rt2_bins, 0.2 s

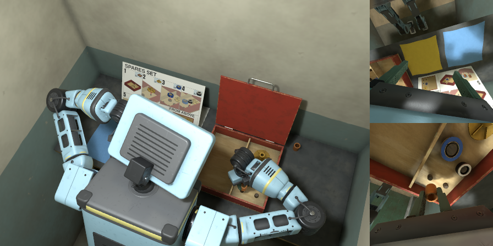R 327 -293 119, -14 -14 -98, 70 -71 0, 28. L 298 169 313, 0 -1 -100, 48 88 -1, 110. Base. Camera -157 -347 1591, 40 24 -88, 38 -92 -8

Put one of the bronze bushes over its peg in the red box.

0 130 129 113 130 128 128 255 128 128 128 128 128 128 0 128 128 128
